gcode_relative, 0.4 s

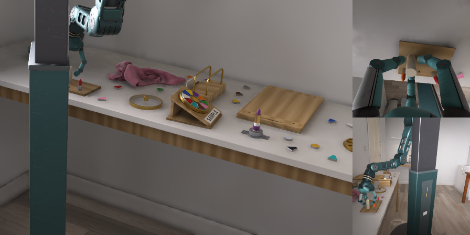R -51 439 49, 0 0 -100, 53 -85 0, 32, tips 0 -24 152, 21 12 152, -21 12 153. Base. Camera -106 -1676 761, 20 90 -38, 98 -18 9

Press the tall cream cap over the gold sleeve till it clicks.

G91 G1 X0.0 Y0.0 Z0.5 A0.0 B0.0 C0.0 S22.8
M100 (thumb) 0.0 4.9 0.0
M100 (index) -4.2 -1.9 0.0
M100 (middle) 5.2 -2.9 0.1
